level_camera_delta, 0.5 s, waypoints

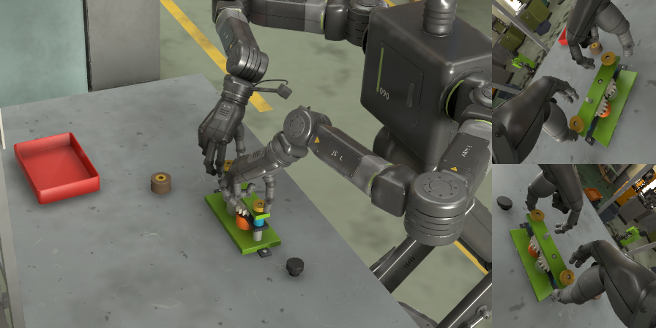R 9 1001 1447, 0 100 0, -49 0 -87, 59, tips 30 1 124, 24 75 126, 6 76 126, -10 40 66, -21 39 59. L 61 1003 1329, 0 100 -1, 98 -1 -17, 54, tips -5 -6 121, 24 -75 126, 7 -75 125, -10 -40 66, -22 -39 59. Base. Camera 1106, 3 57 82, 100 -6 0

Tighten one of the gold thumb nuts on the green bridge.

R512500506500501500483t486517501i500500500m500500500r500500500l500500500 L525497487501499501471t528471499i500500500m500500500r500500499l500500500 B500499499
